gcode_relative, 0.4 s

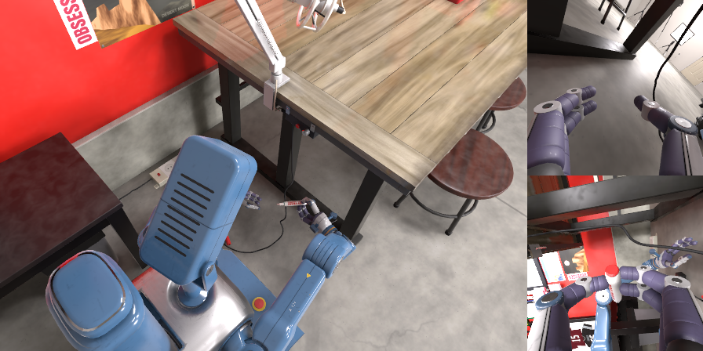R 600 61 333, 12 99 2, -10 3 -99, 11, tips 0 -16 130, 12 12 132, -12 13 130. L 580 281 78, 47 -82 -33, -61 -57 55, 53, tips 0 36 145, 12 -34 147, -12 -34 147. Camera -26 -311 1491, 43 40 -81, 71 -70 3

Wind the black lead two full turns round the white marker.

T1 G91 G1 X0.0 Y0.0 Z0.0 A0.0 B0.0 C0.0 S0.0
T1 M100 (index) 0.0 -1.0 -1.0
T1 M100 (middle) 0.0 0.5 1.4
T2 G91 G1 X-11.4 Y28.7 Z7.8 A0.0 B0.0 C0.0 S52.9
